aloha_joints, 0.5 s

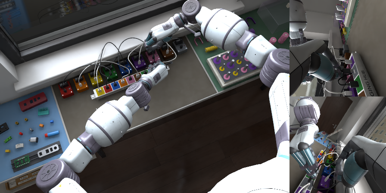R joints 74 37 -76 59 142 -66 -92, 775 -139 158, 0 47 -88, 1 88 47, 0, tips 24 50 134, 28 65 136, 9 56 79. L joints 58 27 -77 95 9 -26 -7, 718 -128 91, 77 -10 -62, -3 98 -20, 0, tips 21 -48 154, 25 -68 156, 9 -55 81. Torso joints 557. Base. Camera 148 151 1299, 34 -14 -93, -39 -92 0
[1.006, 0.474, -1.346, 1.665, 0.158, -0.446, -0.115, 0.00, 0.021, -0.048, 0.154, 0.025, -0.068, 0.156, 0.009, -0.055, 0.081, 1.293, 0.640, -1.330, 1.024, 2.470, -1.147, -1.605, 0.00, 0.024, 0.050, 0.134, 0.028, 0.065, 0.136, 0.009, 0.056, 0.079, 0.557, 0.000, 0.000, 0.000]

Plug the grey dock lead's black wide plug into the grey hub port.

[0.957, 0.469, -1.305, 1.653, 0.103, -0.414, -0.105, 0.00, 0.022, -0.059, 0.151, 0.027, -0.058, 0.153, 0.009, -0.055, 0.081, 1.283, 0.631, -1.325, 1.007, 2.467, -1.151, -1.617, 0.00, 0.026, 0.062, 0.127, 0.030, 0.054, 0.130, 0.009, 0.055, 0.079, 0.557, 0.000, 0.000, 0.000]
